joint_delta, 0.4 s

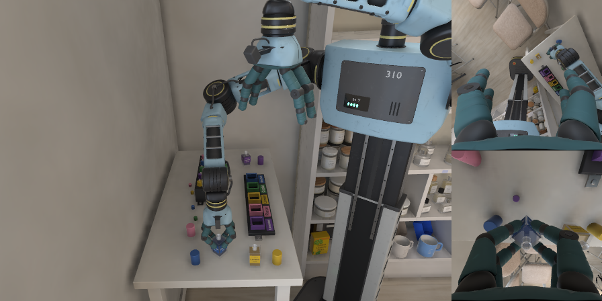R joints 61 53 -93 91 -110 64 90, 456 -279 79, 0 0 -100, -68 73 -1, 11, tips 19 -14 129, 19 14 130, -19 14 130, -19 -15 130. L joints 126 -14 -103 42 -51 103 -34, 468 -91 542, 0 0 -100, 0 -100 0, 112, tips 19 66 131, 19 -66 131, -19 -66 131, -19 66 131. Torso joints 895. Base. Camera 953 201 741, -67 -59 -46, -64 77 -4

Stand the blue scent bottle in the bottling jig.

R488728488762457495458489t499521489i500468480m500467479r500534479 L500501500501500500500500
